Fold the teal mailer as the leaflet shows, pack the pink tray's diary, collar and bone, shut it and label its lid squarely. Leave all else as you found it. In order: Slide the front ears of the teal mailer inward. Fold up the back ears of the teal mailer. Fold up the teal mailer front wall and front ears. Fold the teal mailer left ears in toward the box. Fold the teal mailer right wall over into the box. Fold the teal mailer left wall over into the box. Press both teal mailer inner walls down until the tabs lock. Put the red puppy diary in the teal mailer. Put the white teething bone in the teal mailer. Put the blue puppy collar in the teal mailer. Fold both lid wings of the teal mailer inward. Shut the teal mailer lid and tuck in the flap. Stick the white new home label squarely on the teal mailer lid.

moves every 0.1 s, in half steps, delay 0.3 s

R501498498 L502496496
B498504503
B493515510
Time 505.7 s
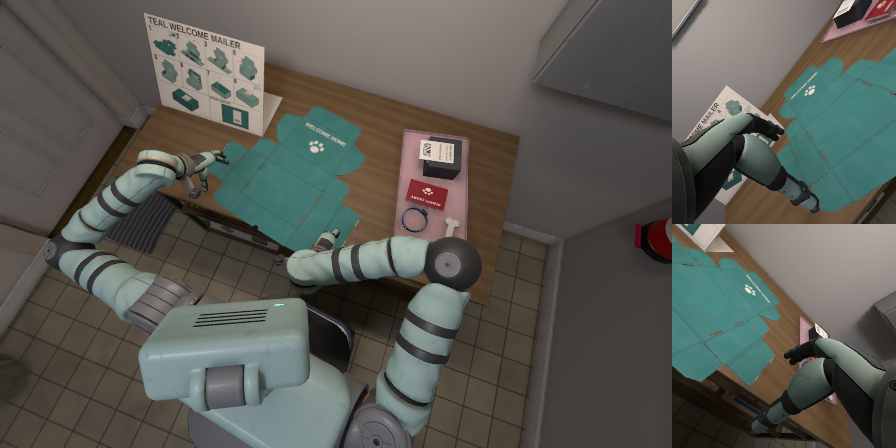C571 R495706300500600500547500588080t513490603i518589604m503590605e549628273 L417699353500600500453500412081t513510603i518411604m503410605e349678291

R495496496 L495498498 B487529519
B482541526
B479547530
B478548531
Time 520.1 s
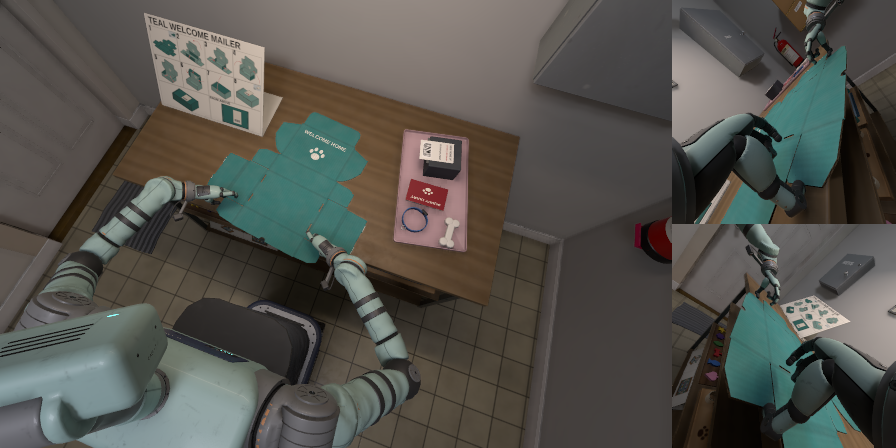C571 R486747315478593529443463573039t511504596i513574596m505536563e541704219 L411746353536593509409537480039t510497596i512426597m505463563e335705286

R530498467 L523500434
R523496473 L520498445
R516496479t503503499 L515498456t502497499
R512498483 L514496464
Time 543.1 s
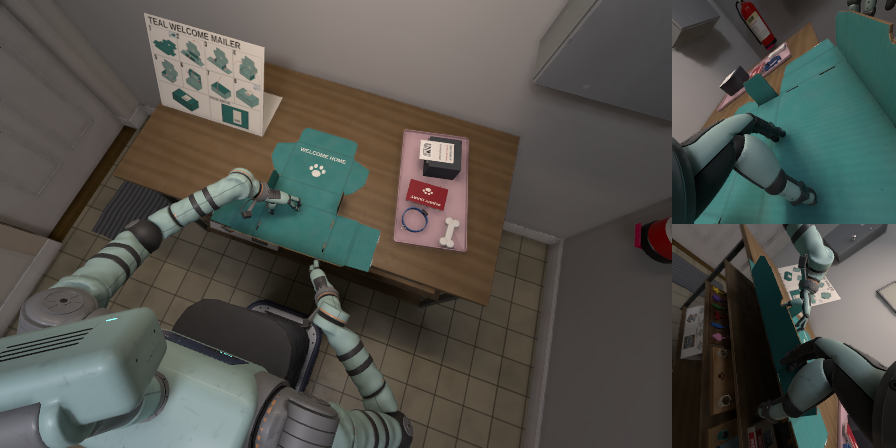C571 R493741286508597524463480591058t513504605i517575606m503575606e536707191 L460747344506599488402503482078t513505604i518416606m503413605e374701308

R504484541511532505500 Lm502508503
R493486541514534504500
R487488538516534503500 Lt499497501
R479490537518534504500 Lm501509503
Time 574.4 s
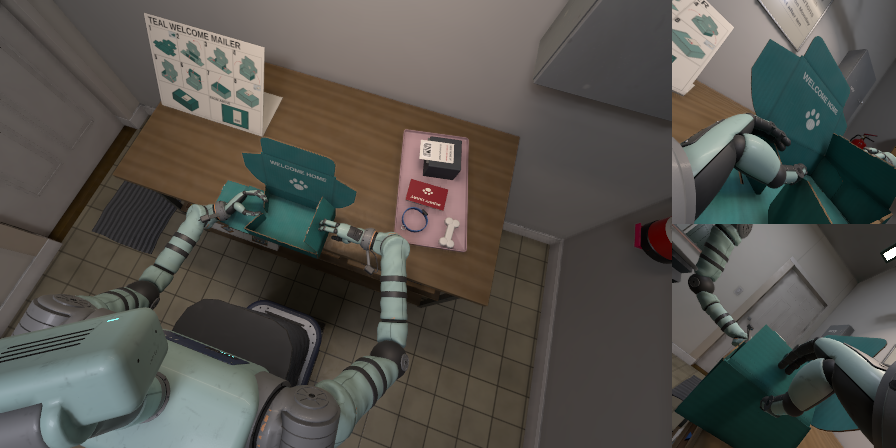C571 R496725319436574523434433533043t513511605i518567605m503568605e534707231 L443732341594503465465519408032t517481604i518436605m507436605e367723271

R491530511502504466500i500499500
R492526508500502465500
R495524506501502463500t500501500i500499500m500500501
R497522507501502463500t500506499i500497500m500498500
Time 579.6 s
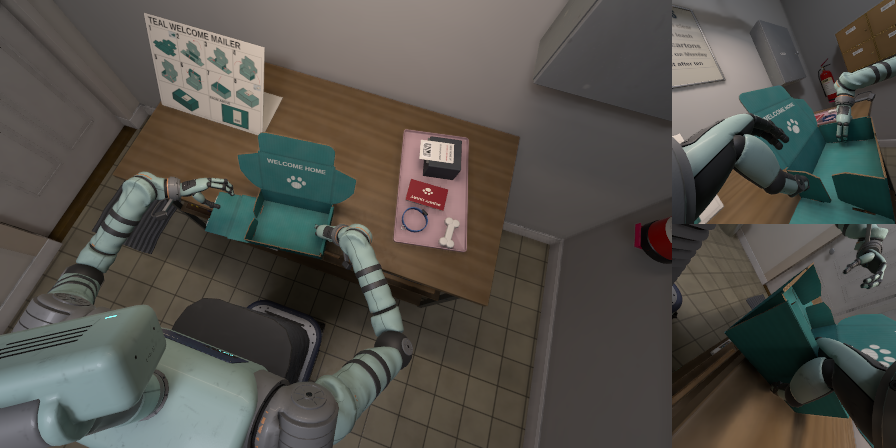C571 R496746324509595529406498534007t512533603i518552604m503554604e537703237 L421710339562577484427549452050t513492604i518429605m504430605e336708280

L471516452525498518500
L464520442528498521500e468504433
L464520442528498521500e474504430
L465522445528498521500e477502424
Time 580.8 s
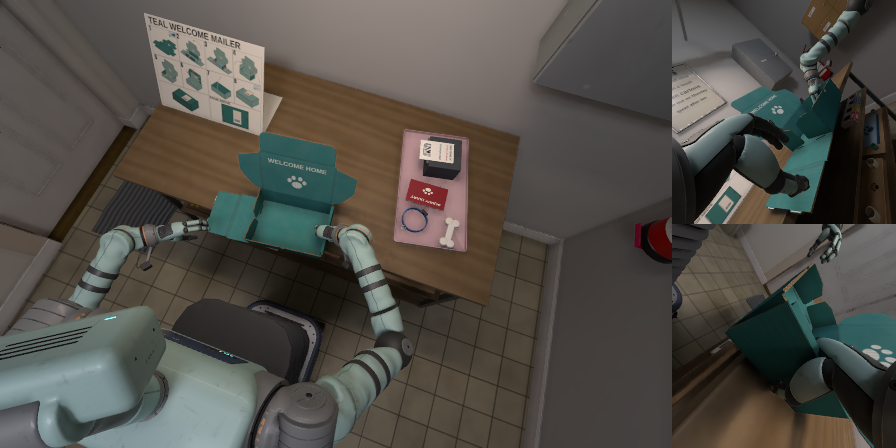C571 R496747324509595529406498534007t512533603i517551604m504553603e537703237 L397732319554581521425558469050t513492604i518429605m504430605e329711239

L477582507508502488500
L503566519
L524546524500500500500
L536522527
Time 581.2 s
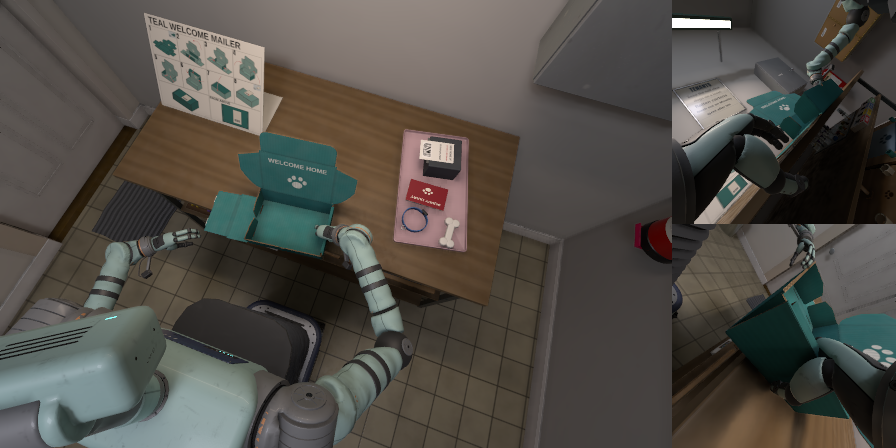C571 R496747324509595529406498534006t513533603i517551604m504553603e537703237 L385751320568567528438574474050t513492604i518429605m504430605e338716235

L539498526
L527468514
L512442503
L507434499499504502500m500499500
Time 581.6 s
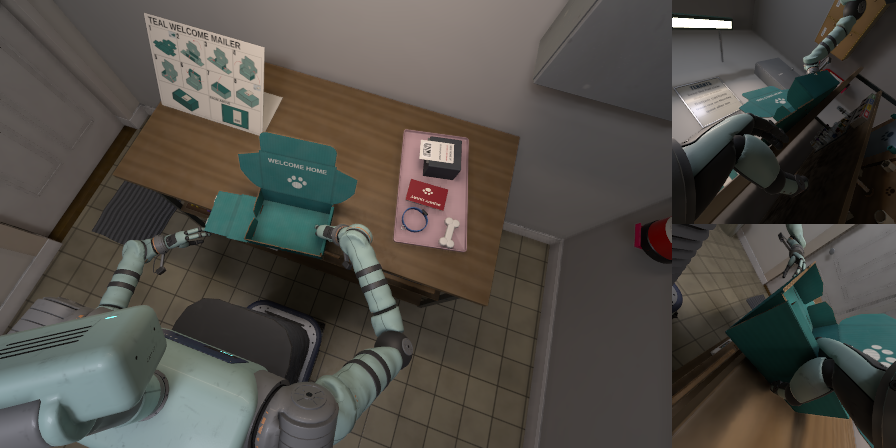C571 R496747324509595528406498534006t513533603i517551604m504553603e537703237 L391759325570566528439575475050t513492604i518429605m504430605e345720243

Rt505521490m500491496 L512434497499508502500
L521436498500514500500
L527440499500518500500
L534446502499522502500m500499501
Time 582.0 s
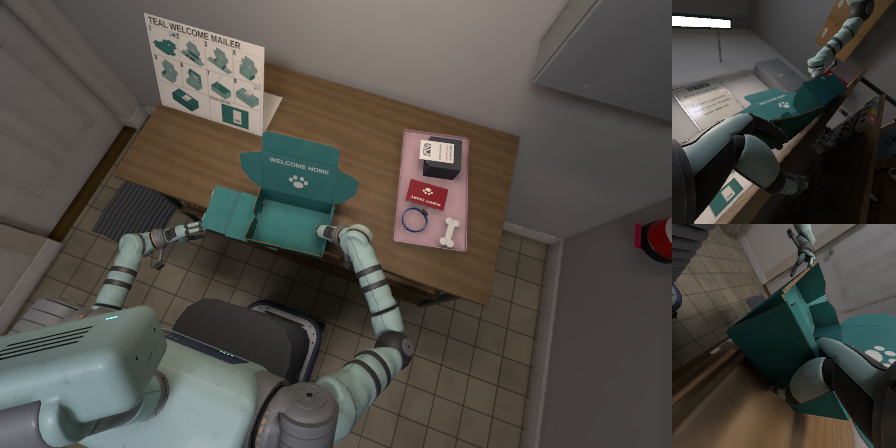C571 R496746324508595529406498534007t513533603i517552604m504553603e537703237 L393750326569567527438574475050t513492604i518429605m504430605e342719242

L541450505501526503500
L547452508501528503500
L552456512499530502500t500497500i499503500m500503500
L557462514498530504500t500493500i499505500m500503499
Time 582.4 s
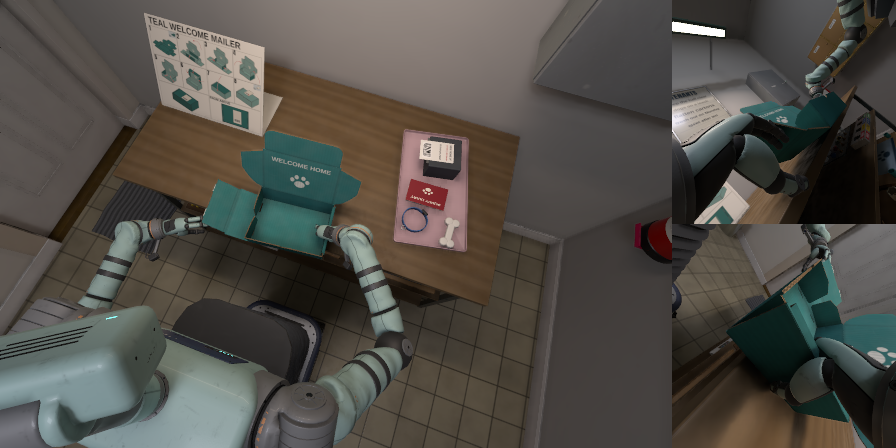C571 R496746324508595529406498534006t513533603i516551603m503552603e537703237 L400736326571568516433573485050t513492604i518429605m504429605e337716247

L555470514500526504500t501483498i499511499m500505498
L533480508501516503500t502476495i500516498m500507498
L513490501t500503500i500498500m500499500
Lm500496502
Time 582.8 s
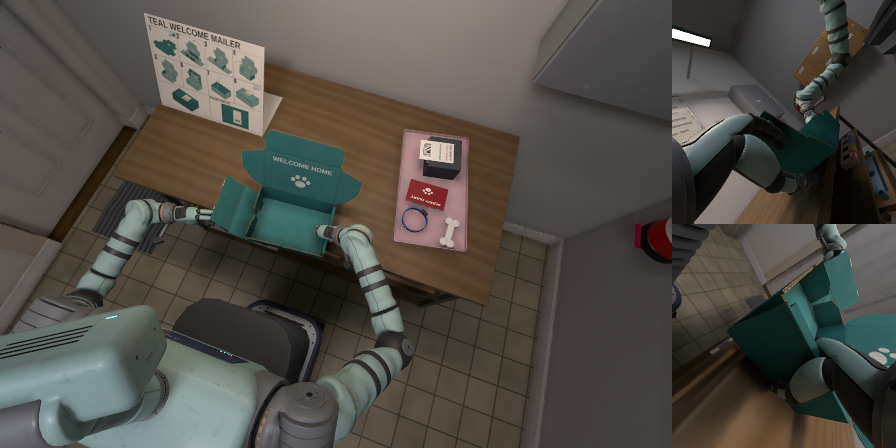C571 R496747324508595529406498534006t513533603i516551603m503552603e537703236 L412727328571570500430571500043t513488604i517433605m504433605e335714263

Lm500493502
Rt504522489i501489496m501490495
L514496504500504500500m499496500
L541488512500512500500
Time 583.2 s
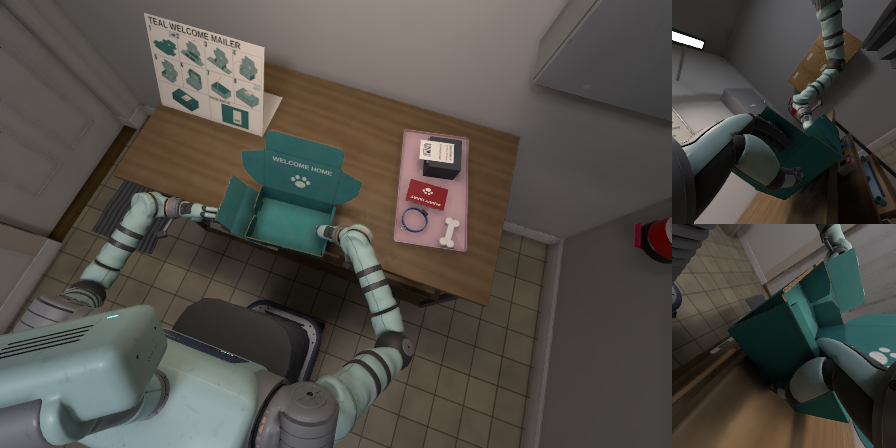C571 R496747324508595529406498534004t513533603i516550603m503551603e537703236 L415726329571570497430571504038t513484604i517435605m504434605e337713269

L558486517499514502500
L563488517499510502500
L560490513499506502500m500499500
L551494509493504506500
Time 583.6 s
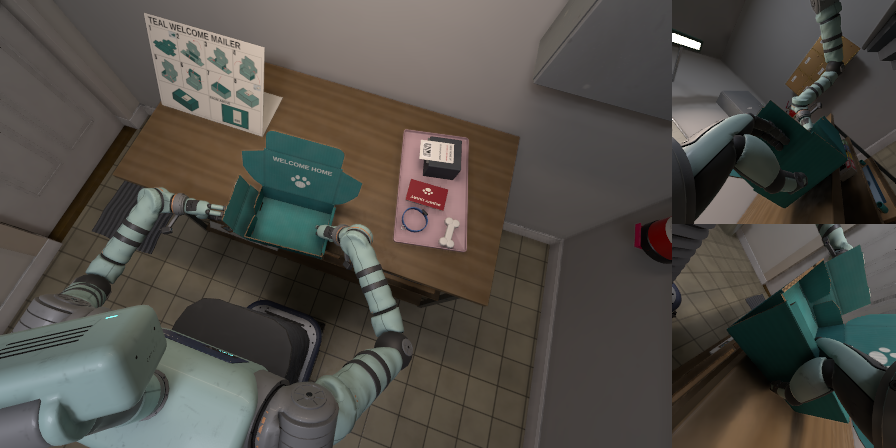C571 R496746324509595529406498534004t513533603i518549603m504551602e537703236 L420725331571570493430571508044t513489604i517433605m503431605e339713273

L545500507492502508500m501500500
L542510504496500509500m500501500
L539518502501500513500i500497501
R499506497500500500500 L533526504506500520500i500495501m500500501
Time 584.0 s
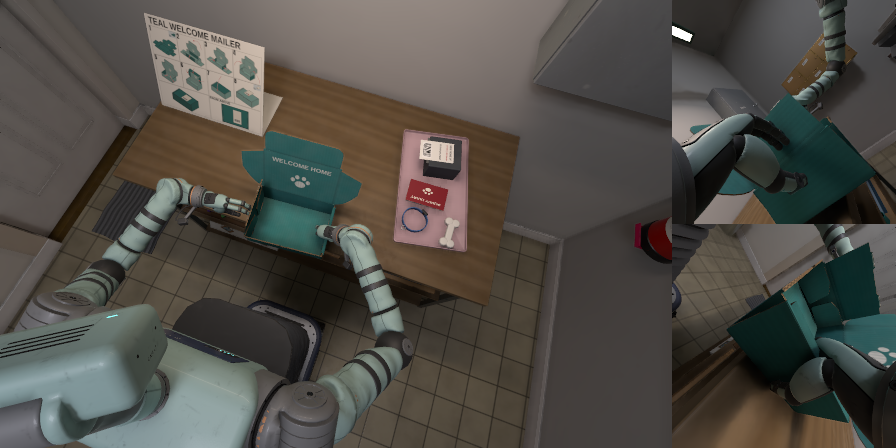C571 R496747324509595529406498534004t513533603i518549603m504551602e537703236 L432724333568572487429569509044t513489604i517434605m503431605e347713283

L527530503510498526500
Rt504523489i499491497 L519532502516496529500i500499500
L510528502520496529500i500501500
L508524501520498529500
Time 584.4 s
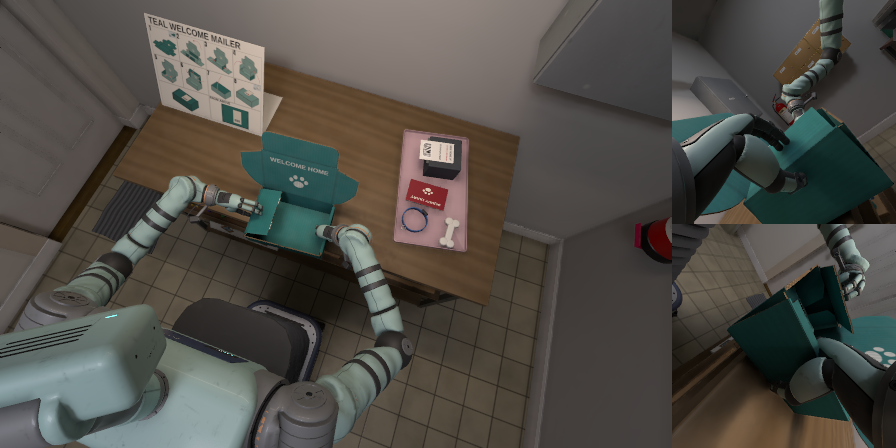C571 R496747324510595529406499535004t513533603i518549603m504550602e537703237 L439727335561578487423563509044t513489604i518433605m503432605e351712288

L506524501520498529500t500498500m500501500
L507530503521498531500t500492500i500505500m500504500
L505536504519500535500
L503542503519500537500
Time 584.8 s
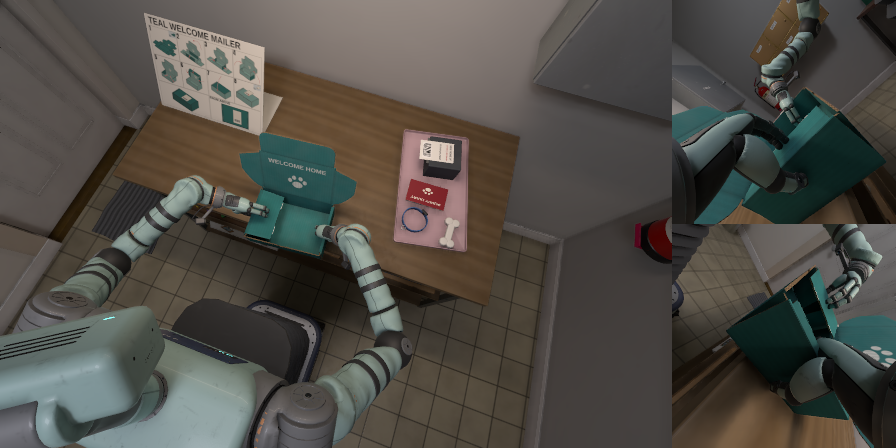C571 R496746324511595528406500535004t513533603i518549604m504550602e537703237 L441733336543590501410542515047t513489604i518431605m504430605e351710291

L505538504519500535500t500495499m500504500
L504522502520502533500t500493499i500504500m500504500
L500516500515502524500t500492499i500505499
L500512500510502513500t500492499i500506499m500504500
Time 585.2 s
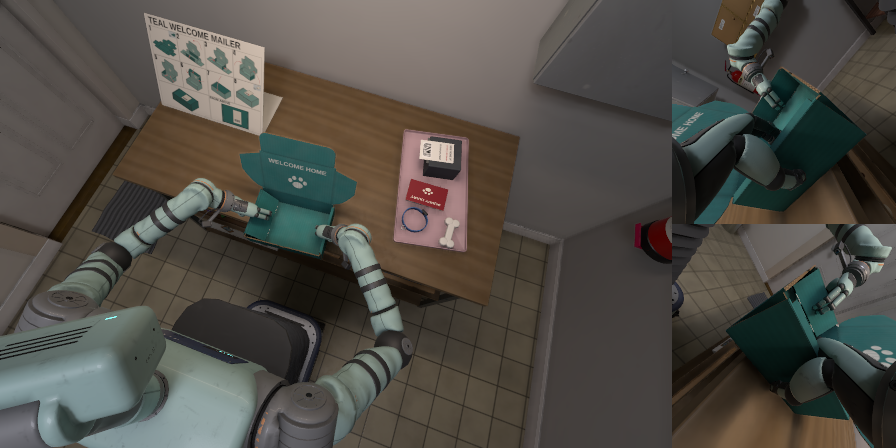C571 R496747324511595528406500535004t513533603i518549604m504550602e537703237 L441740337520597515403517519038t513484604i518435605m504433605e352708294

R501506498 L500508500506502507500t501491499i500506499m500504500
L501508498502500505500t501490498i500506499m500504499
L500508500501500503500t501489498i500505500m500504500
L499506502503502499500t502488497i500505499m500504499
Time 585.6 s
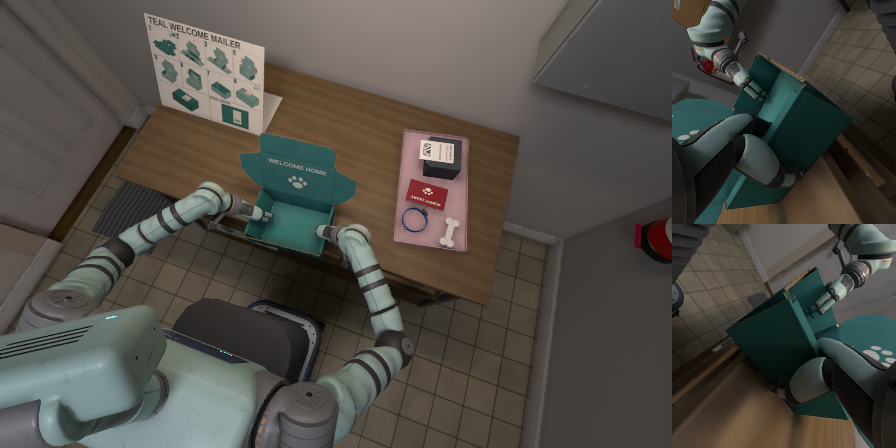C571 R496746324511595528406500535004t513533603i518549604m504550602e537703237 L440743337506597525402500522029t513480604i518439605m504437605e354707297

L497504501502500496500t502487497i500505499
L496502500502500496500t502487497i500506499m500504499
Rm500491495 L496502500502500495500t502487497i500507499
L495502502t502487496i500508498m500504499e498510486
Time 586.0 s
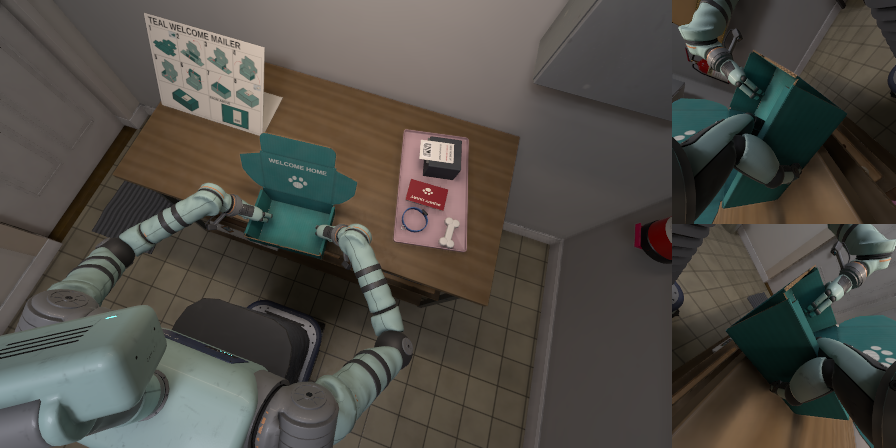C571 R496746324511595528406500535004t513532603i518548604m504550602e537703237 L440744338505596527402499522020t513476603i518444604m504442604e354707297

L495502502502500496500t502486496i499509498m500504499e499508488
Li499511497m500506499
L500502500t501487496i499511497
Lt502486495i500511497m500506499
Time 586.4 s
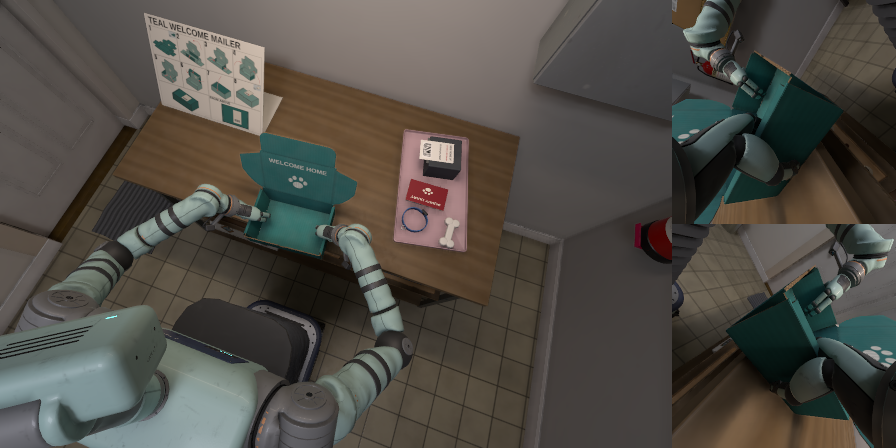C571 R496746324511595528406500535004t513533603i518548604m504550602e537703237 L439744338507596529402501522014t513471602i518445604m504444604e353708295

Lt502484494i500510497
L503500499498500499500t502483493i500509497m500505498
Lt502482493i500509497m500504499
R500500500503494508500 L503498497498500495500t503481492
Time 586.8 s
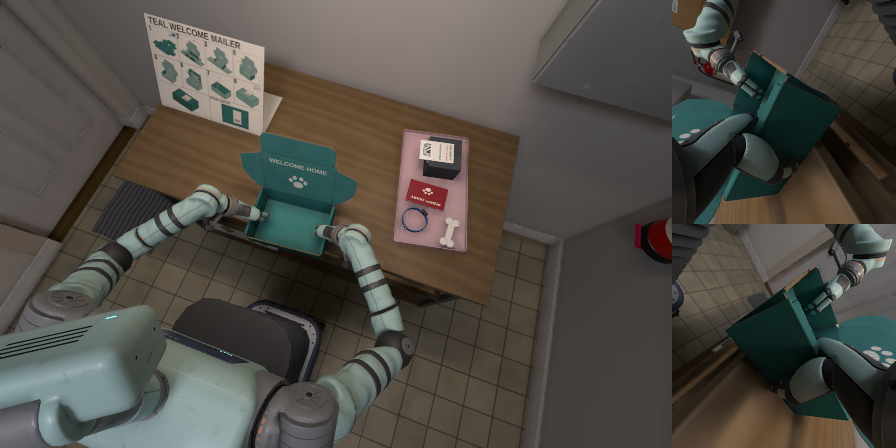C571 R496746324511595528406500535004t513532603i518548604m504550602e537703237 L438745339508595529402501522006t513469602i517451603m504449603e352708294

R501492503505488513500t505524488 L502492496499500488500t503480491i499511496m500505498
R500484504507482518500t505525488i499492497 L501490498498500484500t503478490i499512495m500507497
R498478504508480521500 L501486498497500483500i499514494m500508497
R498476505506490516500 L503484508498504486500t504477489
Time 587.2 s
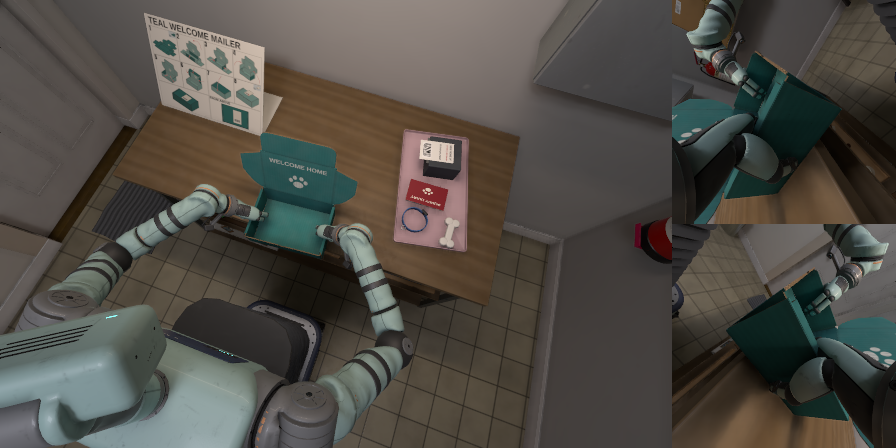C571 R497746324508595529406498533004t513532603i518548603m504549602e537703237 L438744339510595529402504522005t513467602i518451604m504450604e352708294

R497478507505504509500i500494497 L508484526499512493500i499514494
R499480508504512506500 L512486536499516497500m500508496
R499482508502514505500t504528486 L515486540501516498500
R498484505502510505500 L511490529501510498500
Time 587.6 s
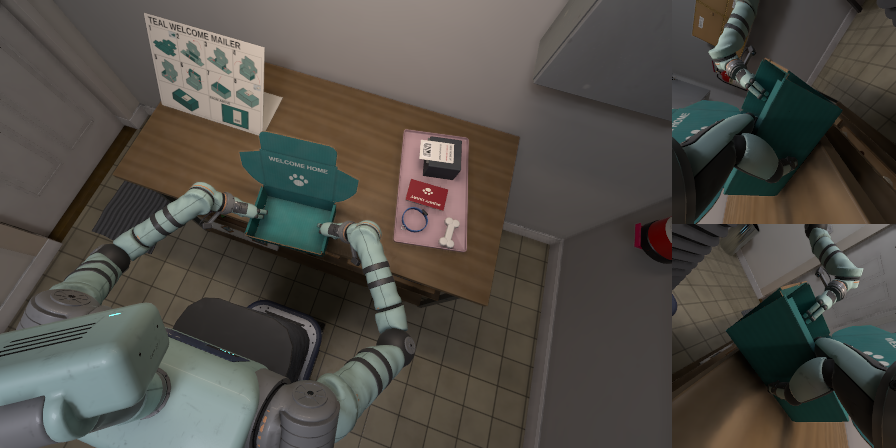C571 R497743326497595532404489525004t514530604i517547603m504547602e538702238 L439742340519594527404513524004t513467602i518451604m504450604e350709293

Ri499495498 L506492511499504497500
hold
Rt504529486
Rm500494496
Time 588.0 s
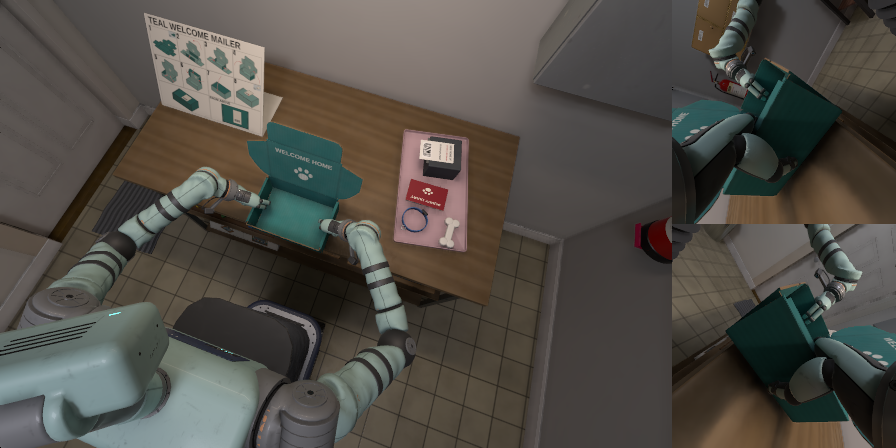C571 R498741327500595532407488534004t514530604i518547603m504547601e538701237 L441740348522594525406513533004t513467602i517451604m503450604e355705300

R496494500 B501496501
Rt504529485 B505485505
Lt504478490m501509495 B510470509
L512498497 B514458513
